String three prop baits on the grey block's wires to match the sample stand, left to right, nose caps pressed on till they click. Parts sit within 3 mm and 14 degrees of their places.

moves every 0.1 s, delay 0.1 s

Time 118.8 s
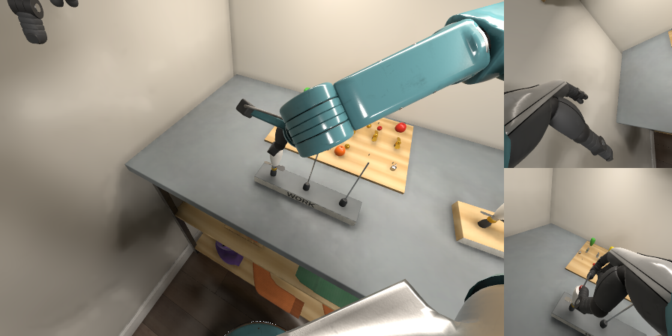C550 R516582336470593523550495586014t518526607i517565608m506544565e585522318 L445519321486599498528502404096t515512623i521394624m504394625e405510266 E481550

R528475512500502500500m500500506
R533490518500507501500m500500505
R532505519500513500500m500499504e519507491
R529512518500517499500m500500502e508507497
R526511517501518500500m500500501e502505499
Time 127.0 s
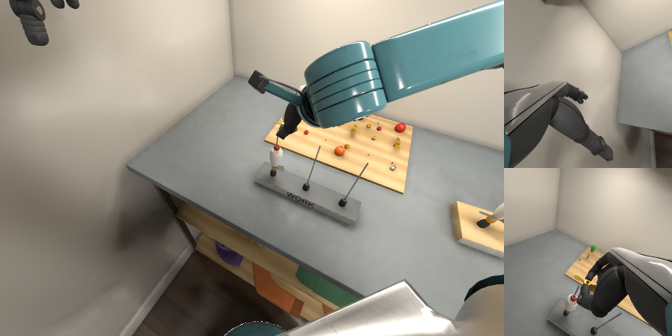C550 R518573336468593520543495590002t518534607i519556608m506545563e593518314 L445519321486599498528502404096t515512623i521394624m504394625e405509266 E481550

R493503501500495500500
R494503501500496500500
R496504500
R498505500500499500500
R500506500
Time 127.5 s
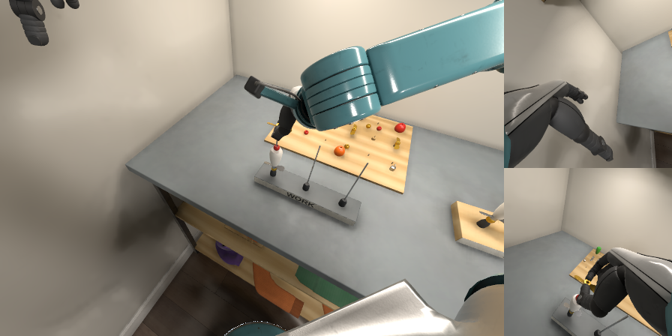C550 R515574337467592519538494593002t518534607i519556608m506545563e592519314 L445519321486599498528502404096t515512623i521394624m504394625e405509266 E481550

R500506500
R500508500
R500512500
R500518500
R500521500e498509504
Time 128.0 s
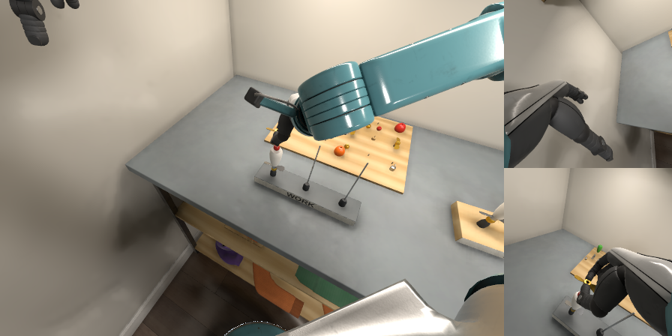C550 R514579337467593519537495593001t518534606i519556608m506545563e591522315 L445519321486599498528502404096t515512623i521394624m504394625e405509266 E481550

R500518500e496505503
R500512500e497503502
R500506500e498502501
Re500502500
hold
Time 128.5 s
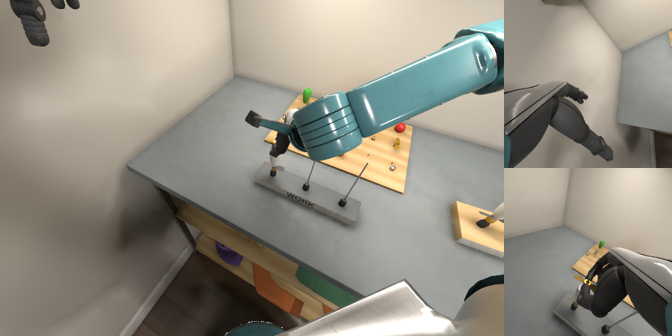C550 R514587337467593519537495593001t518534606i519556608m506545563e590525317 L445520321486599498528502404096t515512623i521394624m504394625e405510266 E481550

hold
hold
Rt500502499i501497499
R500500499t500501500i500499500
Rt500499500i500501500
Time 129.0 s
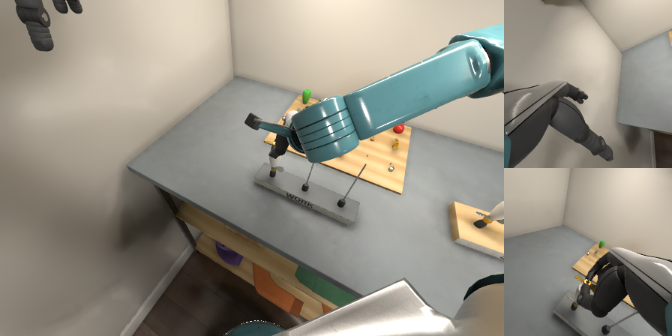C550 R514588337467593519537495593002t518534606i519556609m506545563e590526317 L445521322486599498528502404096t515512623i521394624m504394625e405510266 E481550

Rt500498500i500502499
R500499500t500497501i500502499
R500496500t500496501i499502500
R501490500t499492501i498510500m500499504
R503485499t498489499i498514499m500498507
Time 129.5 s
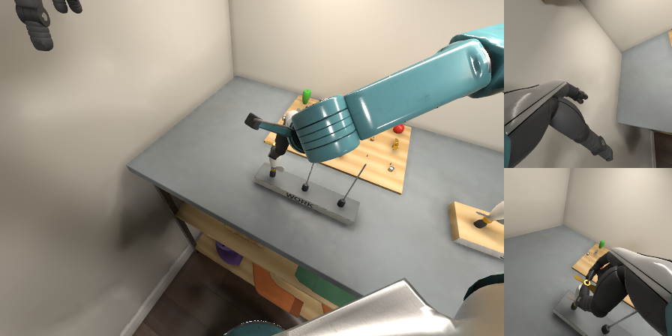C550 R514587337467593519537494593006t518530607i519559608m506545563e590526317 L445521322486599498528502404096t515512623i521394624m504394625e405510266 E481550

R507476500t498488502i498517499m500498507
R513470502t498490502i498513501m500500506
R527477509500501500500t499494501i499507502m500501505e531495479
R539489517500504500500e541505474
R546503523499509500500e536512475
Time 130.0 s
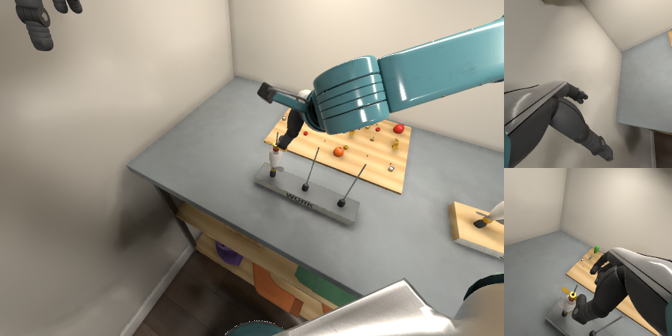C550 R521576339467592519538494593031t516515609i516579609m506543572e599522311 L445521322486599498528502404096t515512623i521394624m504394625e405510267 E481550

R547512525499514500500e529515479
R547515525500517500500e524515482
R547516524500517500500e519515484
R547516525500518500500e514512486
R546516525500518500500
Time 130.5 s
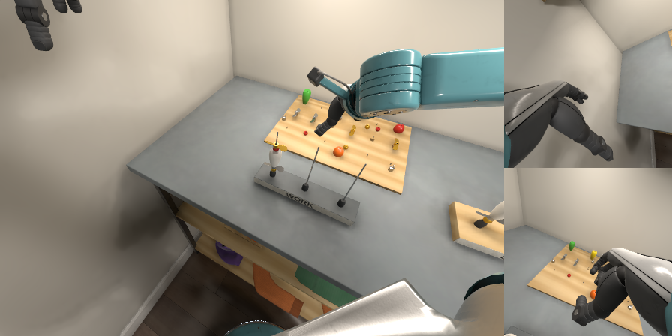C550 R545581351472593525558496581032t516514609i516580610m506544574e614529300 L445520322486599498528502404096t515512623i521394624m504394625e405510266 E481550

R546516525500517500500
R546516525500517500500
R546516525501518500500
R546516525500518500500
R546516525500517500500e500500501
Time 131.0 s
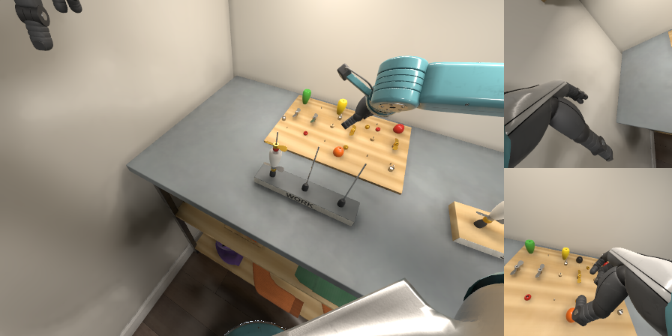C550 R570589365480592533581496559032t516514609i516580610m506544574e619534295 L445520322486599498528502404096t515512623i521394624m504394625e405510266 E481550

R546515526500517500500
R545515526500517500500
R546516525500517500500
R545517524500516500500
R543518522500514500500
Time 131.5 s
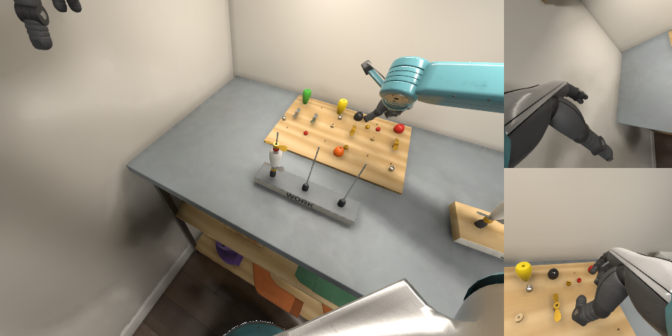C550 R594597379491593536595497531032t516514609i516580610m506544574e617535297 L445520322486599498528502404096t515512623i521394624m504394625e405510266 E481550

R537520517501509499500
R529520511501504499500
R518516505
R510511502
R505507500500500500500
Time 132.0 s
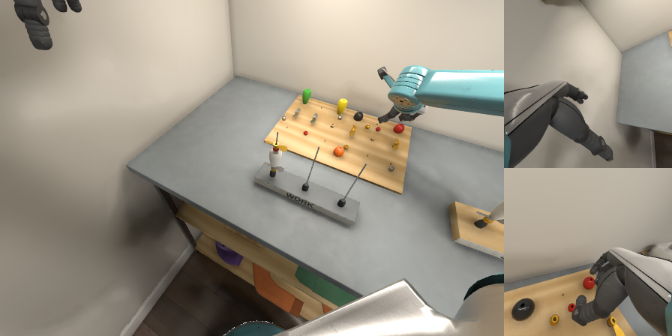C550 R612607386496593537598497517032t516514609i516580610m506544574e614538301 L445520322486599498528502404096t515512623i521394624m504394625e405510266 E481550

R503504500
hold
hold
hold
R509508498t501505498i501495498e500498500
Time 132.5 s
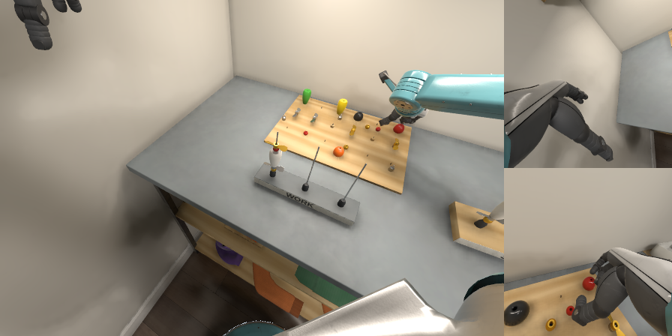C550 R614609387496593537598497517032t516514609i516580610m506544574e614539301 L445520322486599498528502404096t515512623i521394624m504394625e405510266 E481550

R518515497e502503498
R518518497e502507498
R512518498t500504499i500496499e501511499
R505513500t500504500i500495500e499507501
R502509500i500495500
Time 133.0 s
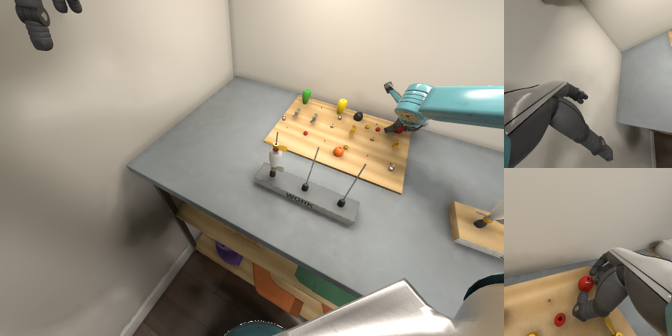C550 R620617386496593537598497517023t516520606i516573607m506544574e615541300 L445521322486599498528502404096t515512623i521394624m504394625e405510266 E481550

Ri501495500
Rt501502500i501495500
Ri500495500
R501502500t500504500i500495500
R501498500t501504500i501495500
